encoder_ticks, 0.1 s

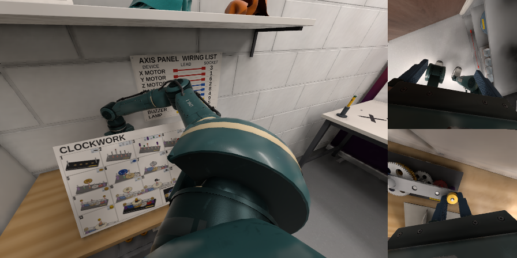R joints 96 58 -115 72 100 -73 33, 513 -445 858, 0 0 -100, -37 -93 0, 25. L joints 4 27 -48 114 18 -89 60, 291 112 665, 10 -6 -99, 13 -99 7, 110. Torso joints 366. Base. Head -72 34. Camera 56 -84 1312, 25 -79 -57, -95 -31 0
3145,2710,737,2866,3183,1221,2427,25,2089,2357,1504,3350,2253,1031,2732,110,366,0,0,2048,1227,2440

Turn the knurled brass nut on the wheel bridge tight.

3157,2702,719,2864,3184,1219,2749,0,2090,2358,1505,3354,2255,1025,2733,110,364,0,0,2048,1228,2440
